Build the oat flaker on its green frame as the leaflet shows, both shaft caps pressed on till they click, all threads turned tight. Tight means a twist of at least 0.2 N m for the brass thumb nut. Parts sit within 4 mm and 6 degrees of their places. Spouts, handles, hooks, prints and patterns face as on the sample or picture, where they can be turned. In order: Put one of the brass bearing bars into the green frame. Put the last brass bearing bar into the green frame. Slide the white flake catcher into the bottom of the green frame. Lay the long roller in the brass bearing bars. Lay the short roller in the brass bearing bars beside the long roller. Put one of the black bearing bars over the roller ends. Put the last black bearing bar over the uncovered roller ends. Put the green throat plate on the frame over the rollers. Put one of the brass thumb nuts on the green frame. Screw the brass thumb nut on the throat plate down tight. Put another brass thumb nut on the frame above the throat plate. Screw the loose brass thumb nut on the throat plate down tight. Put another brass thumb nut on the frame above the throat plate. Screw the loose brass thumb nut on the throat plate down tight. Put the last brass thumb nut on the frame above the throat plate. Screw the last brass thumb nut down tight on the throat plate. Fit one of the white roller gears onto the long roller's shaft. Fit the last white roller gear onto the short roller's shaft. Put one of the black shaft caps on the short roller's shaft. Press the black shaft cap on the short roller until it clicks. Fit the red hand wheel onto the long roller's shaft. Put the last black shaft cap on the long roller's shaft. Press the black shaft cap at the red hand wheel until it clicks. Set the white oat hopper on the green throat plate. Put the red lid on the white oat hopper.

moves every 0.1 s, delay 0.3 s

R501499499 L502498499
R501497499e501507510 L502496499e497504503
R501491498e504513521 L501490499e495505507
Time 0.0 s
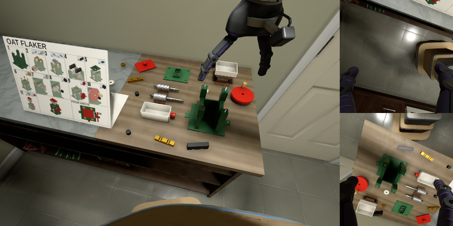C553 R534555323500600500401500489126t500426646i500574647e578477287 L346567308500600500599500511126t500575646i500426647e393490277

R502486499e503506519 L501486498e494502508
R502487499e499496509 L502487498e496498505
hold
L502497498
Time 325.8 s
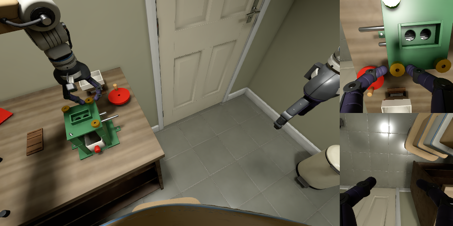C553 R572574304500600500411500455069t500457646i500542647e616493275 L426599344501600500419500441031t500524646i500477647e406514294

L499499498500442500500e502502501
L499499498500442500500
L499499498500446500500e502503501
L499499498500465500500
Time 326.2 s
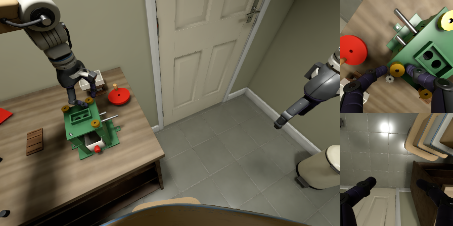C553 R572574305500600500411500455069t500457646i500542647e616493275 L426598343500600500490500401031t500524646i500477647e406514294

hold
hold
L499499498500500499500
hold
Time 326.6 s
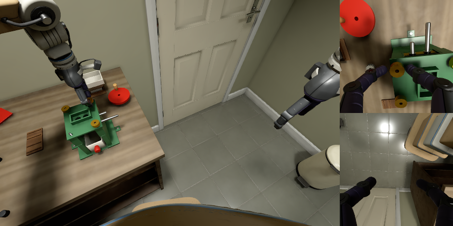C553 R572574304500600500411500455069t500457646i500542647e616493275 L426598343500600500540500408031t500524646i500477647e407514294

Lt500495500i500505500
L500499498500501500500
L500499498500503500500i500505500
L499499498501506500500t500498499i500505498
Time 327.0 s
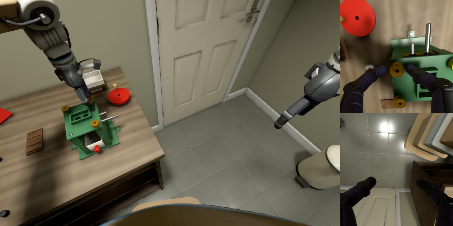C553 R572574304500600500411500455069t500457646i500542647e616493275 L426598343501600500540500408030t500524646i500477647e406514294

L499499498501511500500t500491496i500514494
L499499498500523500500t500484494i500522490
L499498498500536500500t500483493i500524489
L499498498501546500500t500480491i500528486e505490499
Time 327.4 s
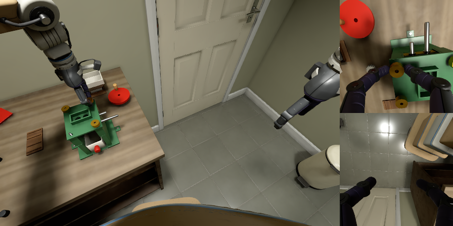C553 R572574305500600500411500455069t500457646i500542647e616493275 L426598343501600500532500405021t500520645i500483646e406514294

L499498498501553500500
L499498498500556500500t500479491i500528486
L499498498500557500500t500478490i500530485e504500501
L499498498501557500500
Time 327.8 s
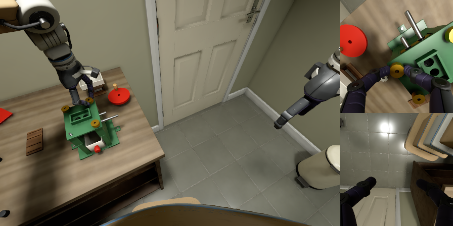C553 R572574304500600500411500455069t500457646i500542647e616493275 L426598343500600500481500402018t500519645i500484645e406512294

L499498498501556500500e502501501
L499498498500557500500t500479491i500529486e503503502
L499498499500557500500t500480492i500528487
L499498499500557500500t500481492i500527487e503501501
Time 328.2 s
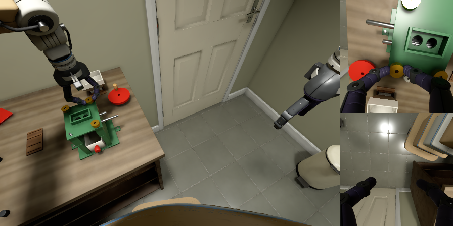C553 R572574305500600500411500455069t500457646i500542647e616493275 L426598343501600500411501455018t500518645i500484645e407509293

L500498499501557500500t500483493i500526488
L500499499501556500500t500484493i500524489e501503501
L500498499501557500500t500485494i500522490e502504502
L500498499500557500500t500486494
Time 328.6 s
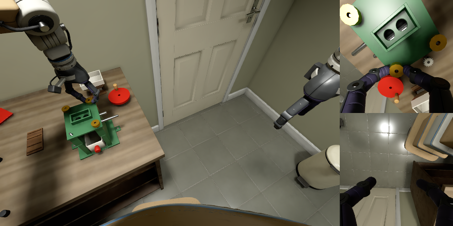C553 R572574305500600500411500455069t500457646i500542647e616493276 L426599343501600500403501525018t500518645i500483646e407510293

L500498499500556500500i500521491e504500501
L500498499501558500500e502503502
L500499498501557500500t500486495
L501499498501557500500i500520491e502501501
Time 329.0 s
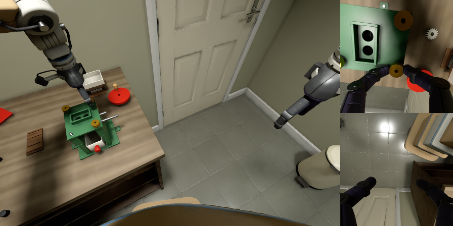C553 R572574305500600500411500455069t500457646i500542647e616493276 L426598343501600500451501587018t500518645i500483646e407510293

L501498498500557500500t500487495e503503502
L500499498500557500500e502504502
L501499498500557500500t500487495i500518492e502503501
L501498498501557500500t500488495i500518493
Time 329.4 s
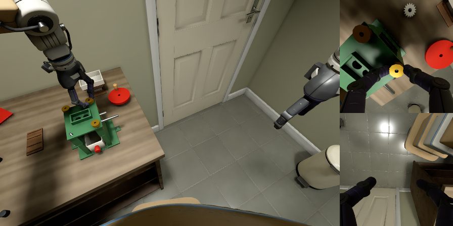C553 R572574305500600500411500455069t500457646i500542647e616493275 L425599343500600500530500595018t500518645i500483646e407509293

L500499498500556500500e503501501
L500499498500557500500e503503502
L500499498500556500500
L500498498500557500500
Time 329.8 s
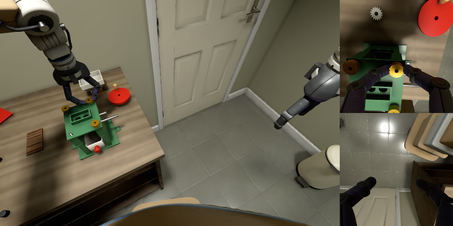C553 R572574304500600500411500455069t500457646i500542647e616493275 L426598343500600500590500543019t500518645i500483646e407509293

L500498497500553500500
L499499498500533500500
L499499498500513499500
hold
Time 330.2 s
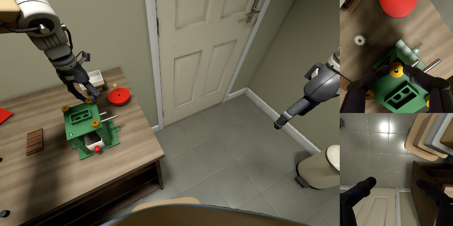C553 R572574304500600500411500455069t500457646i500542647e616493275 L426599343500600500593500464018t500518645i500483646e408508293

hold
L499498498500497500500t500491497i500514495
L499498498500493500500t500497499i500505499
L499499498500483500500t500501500i500499500
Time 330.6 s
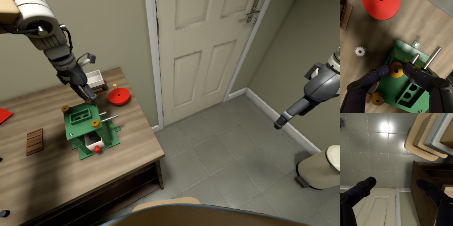C553 R572574304500600500411500455069t500457646i500542647e616493275 L426599343501600500584499446018t500518645i500483646e409507293

L499499497500470500500t500503500i500497500
L499499497500457500500t500503500i500497500
L499499498500448500500
L499499498500443500500
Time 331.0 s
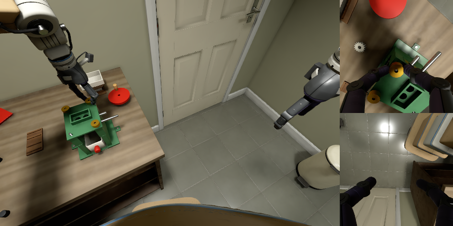C553 R572574304500600500411500455069t500457646i500542647e616493275 L426599343500600500592500461022t500520646i500481647e409507293

L499499498500443500500i500498500
L499499498500443500500t500501500
L499499498500442500500
L500499498500442500500t500501500e503504502
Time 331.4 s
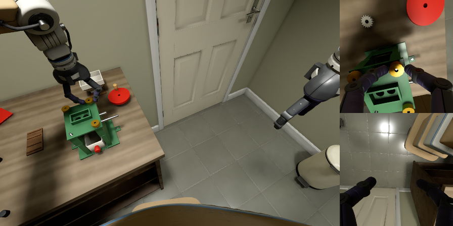C553 R572574304500600500411500455069t500457646i500542647e616493275 L425599343500600500594500534027t500522646i500479647e407511293

L500499498500442500500e505498501
L500498498500443500500t500501500
L500499498500442500500e503501501
L499500498500442499500e503499501
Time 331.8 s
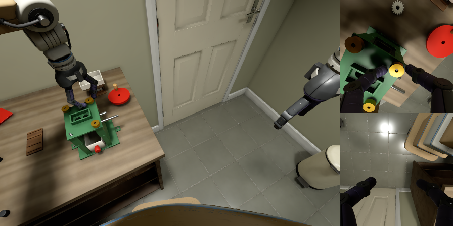C553 R572574304500600500411500455069t500457646i500542647e616493275 L425599343500600500528500596029t500523646i500477647e406513294

L499499498500442499500i500499500
L499499498500443500500e504503502
L500499498499442500500e505500501
L500498499500442500500e505499501
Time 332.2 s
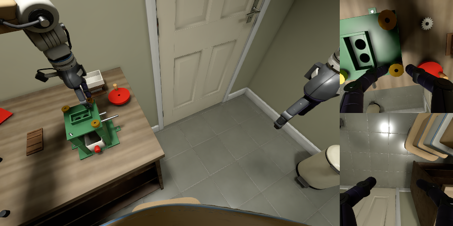C553 R572574304500600500411500455069t500457646i500542647e616493275 L426599343500600500458500591029t500524646i500478646e406513294

L499498498500443500500
L499499498500443500500e502502501
L499499498500442499500e502500501
L499499498500441500500e503500501
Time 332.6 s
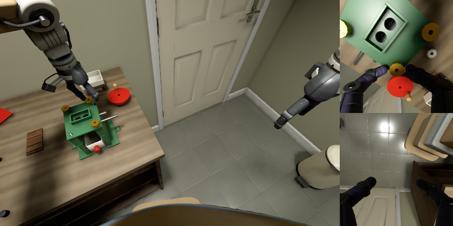C553 R572574304500600500411500455069t500457646i500542647e616493275 L426598343500600500405500530030t500524646i500477646e406513294

L499499498500442500500e503501501
L500499499500441500500e504501501
L500499499500443499500
L499499498500442499500e501502501
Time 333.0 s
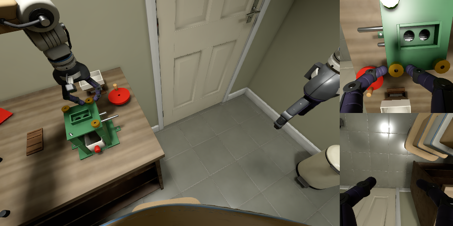C553 R572574304500600500411500455069t500457646i500542647e616493275 L425599343500600500414500449030t500524646i500477646e406514294

L498499498500443500500e502499500
L499498498500442500500
L500499498500446500500
L499499498500464500500
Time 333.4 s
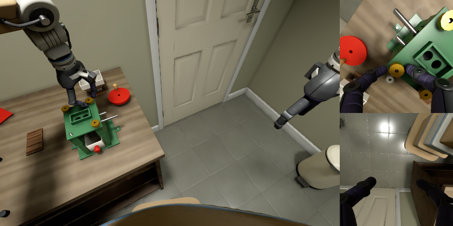C553 R572574305500600500411500455069t500457646i500542647e616493275 L425598343500600500489500401030t500524646i500477646e406514294

L499499498500485500500
L499499498
hold
Lt500496500i500505500
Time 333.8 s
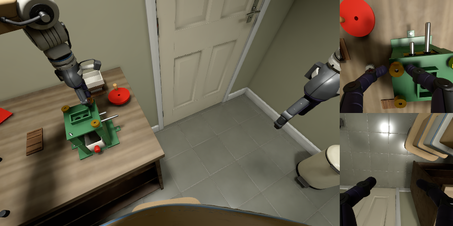C553 R572574304500600500411500455069t500457646i500542647e616493275 L425598343500600500540500408030t500524646i500477646e406516295

L499499498500502500500
L499499498500503500500t500496500
L500498498500506500500t500497500i500505499
L500498498500511500500t500486495i500520492e504495500
L500499498500523500500t500477489i500533482
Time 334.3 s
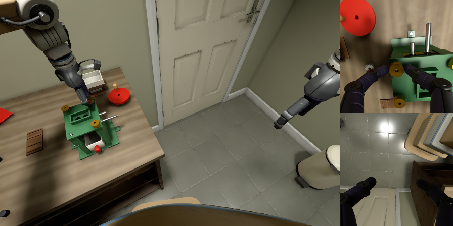C553 R572574304500600500411500455069t500457646i500542647e616493275 L425598343500600500539500408023t500521646i500481647e405516295

L499499498500536500500t500477489i500533482
L500498498500548499500t500480491i500529485
L500498498500556499500t500482492i500527487
L500498498501559500500t500482493i500526488
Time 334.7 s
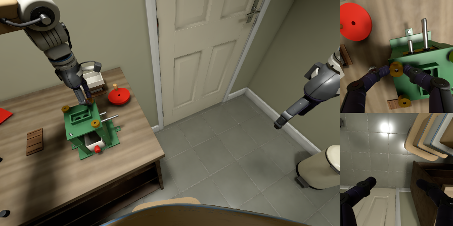C553 R572574304500600500411500455069t500457646i500542647e616493275 L426599343500600500516500401018t500518645i500483645e406514294

L500498498501560500500t500483493i500525489
L500498498500561500500e504497500
L500498498500561500500t500484494i500523490
L500499498500561500500t500485494i500522490e503502501
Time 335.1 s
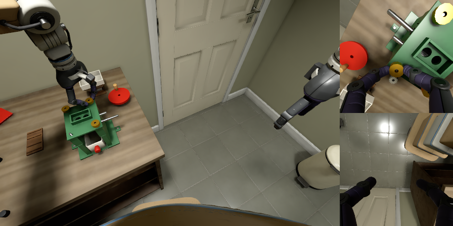C553 R572574304500600500411500455069t500457646i500542647e616493275 L426599343500600500440500420018t500518645i500483646e407511293

L500498498500562500500t500486494i500521491
L499498498500562500500t500486495i500520492e502502501
L499499498501561500500t500487495i500519493e501504502
L499499498501560500500i500518493e499504501
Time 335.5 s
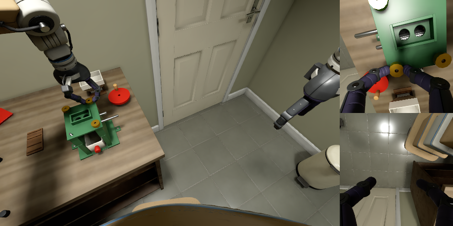C553 R572574304500600500411500455069t500457646i500542647e616493275 L426599343500600500401500484018t500518645i500483646e407510293

L500499498500561500500t500488495i500518493
L500499498500561500500t500489496i500516494e503501501
L500498498500561500500e502503501
L499499498500562500500i500515494e501503501
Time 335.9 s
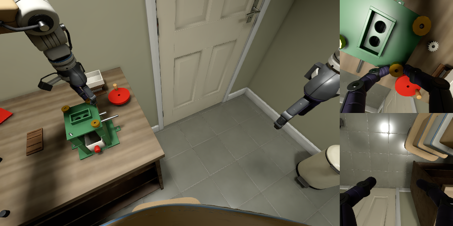C553 R572574304500600500411500455069t500457646i500542647e616493275 L426599343500600500433500574018t500518645i500483646e407510293

L499499498500561500500t500490496e502502501
L499499498501561500500e502501501
L499499498501562500500e501502501
L500498498500561500500
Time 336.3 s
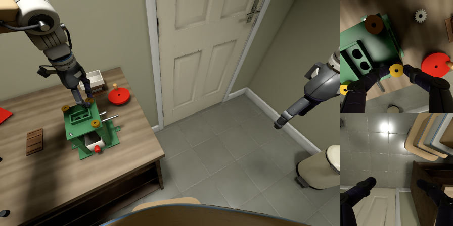C553 R572574304500600500411500455069t500457646i500542647e616493275 L426599343500600500513500599019t500518646i500483646e407510293

L500499498500561500500e503503502
L500499498500560500500
L499499498500561500500e502502501
L500498498500561500500t500489496i500517494
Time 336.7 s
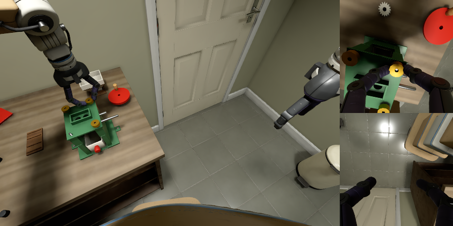C553 R572574304500600500411500455069t500457646i500542647e616493275 L426599343500600500585500552019t500518646i500483646e407510293

L500499498500557499500t500488496i500517493
L499499498500537499500
Lt500489496
Lt500490496i500516494
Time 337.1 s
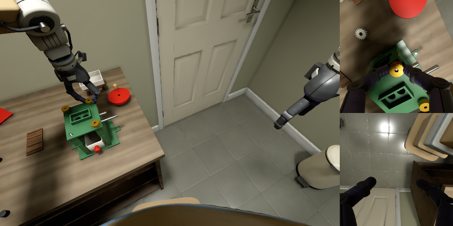C553 R572574304500600500411500455069t500457646i500542647e616493275 L426599343500600500595500469019t500518645i500483646e408508293

L500499498501500500500i500515495
Lt500491497i500514495
L499498498500500500500
Lt500492497i500514495
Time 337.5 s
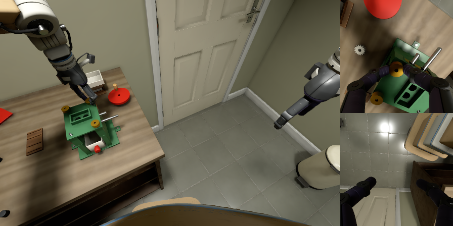C553 R572574304500600500411500455069t500457646i500542647e616493275 L425599343500600500586499448019t500518646i500483646e408508293

Li500513495
Lt500494498i500509497
L499499498500498500500t500498499i500503499
L499499498500494500500t500501500i500499500
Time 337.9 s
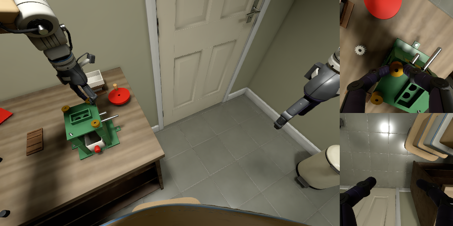C553 R572574304500600500411500455069t500457646i500542647e616493275 L425599343500600500585500448019t500518646i500483646e408507293

L499499498500483500500t500503500i500497500
L499499498500470500500t500504500i500496500
L499499498500457500500
L499499498500448500500
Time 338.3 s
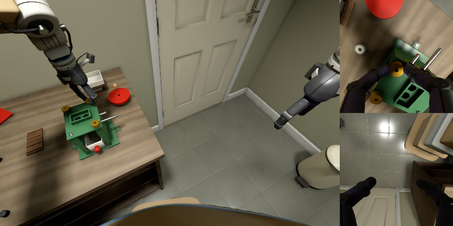C553 R572574304500600500411500455069t500457646i500542647e616493275 L425599343500600500589500454022t500520646i500481647e408508293

L499499498500443500500
L499499498500443500500i500499500
L499499498500442500500
L499499498500442500500e502505502
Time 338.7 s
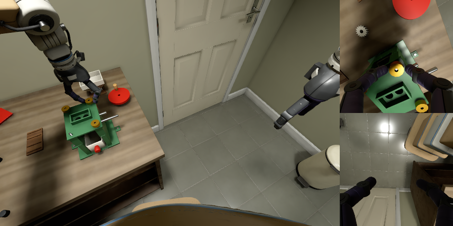C553 R572574304500600500411500455069t500457646i500542647e616493275 L425599343500600500600500507028t500523646i500478647e407511294

L500499498500443500500e504499501
L500498498500442500500
L500498498500443500500t500501500e503501501
L499499498500441500500e504499501
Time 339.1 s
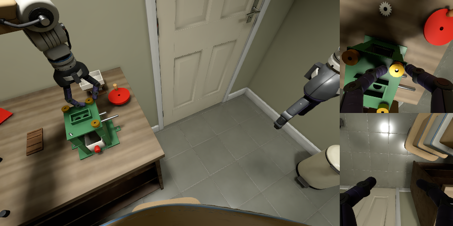C553 R572574304500600500411500455069t500457646i500542647e616493275 L425599343500600500563500578029t500523646i500477647e405514294

L500499498500442500500e504499501
L500499498500442500500
L499500498500443500500e503503502
L499499498500443500500e504499501
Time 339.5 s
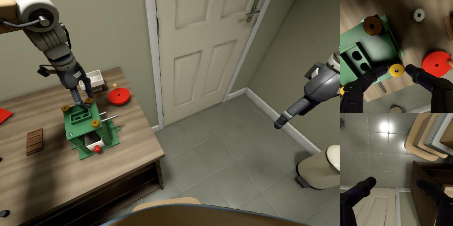C553 R572574304500600500411500455069t500457646i500542647e616493275 L425598343500600500485500599030t500524646i500477647e406513294

L500499498500442500500e504499501
L500499498500443499500e503503502
L499499499500443499500e502502501
L499499499500441500500e503502501
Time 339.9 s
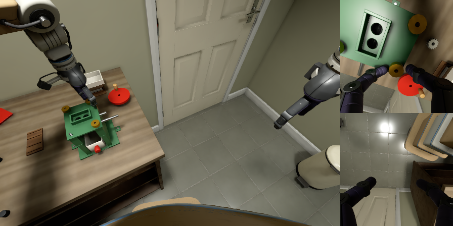C553 R572574304500600500411500455069t500457646i500542647e616493275 L425599343500600500417500555030t500524646i500477647e406514294

L499498498500443500500e503500501
L499499498500442500500
L499499498500442500500e503501501
L499499498500442500500e504499501
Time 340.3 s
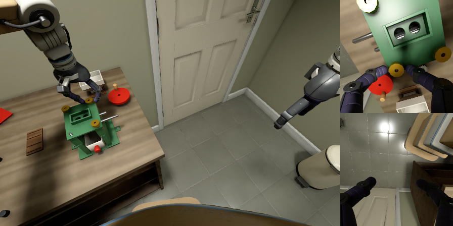C553 R572574304500600500411500455069t500457646i500542647e616493275 L426599343500600500406500466030t500524646i500477647e406514294

L499498498500443500500e504499501
L499499498500443499500e502501501
L499499498500442499500
L499499498500445500500
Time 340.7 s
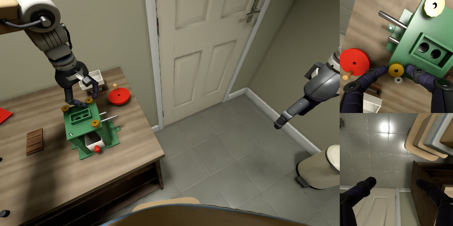C553 R572574304500600500411500455069t500457646i500542647e616493275 L426599343500600500453500412030t500524646i500477647e406514294

L499499498500466500500
L499499498500487500500
hold
hold
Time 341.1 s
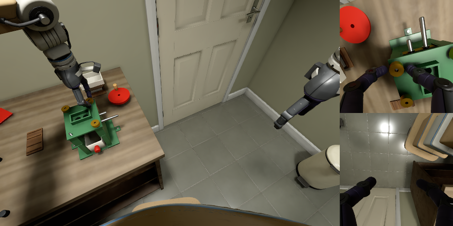C553 R572574304500600500411500455069t500457646i500542647e616493275 L425598343500600500532500405030t500524646i500477647e406515294

L500499498500502500500t500496500i500505500
L499499498500503500500
L499499498500506500500t500496500i500505500
L499499498500511500500t500496500i500505500
